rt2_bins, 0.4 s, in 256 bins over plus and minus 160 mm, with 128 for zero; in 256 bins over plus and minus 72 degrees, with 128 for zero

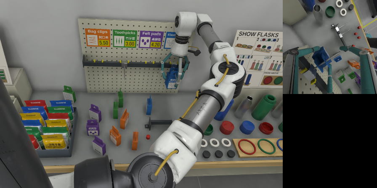R 579 -504 220, -16 2 -99, -34 94 7, 81, tips 0 -47 200, 40 23 199, -41 23 200. Base. Camera -147 -108 925, 66 -21 -72, -22 -97 9

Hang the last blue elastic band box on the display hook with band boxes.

0 82 144 143 126 126 140 137 128 128 128 128 128 128 128 128 128 128 128 128
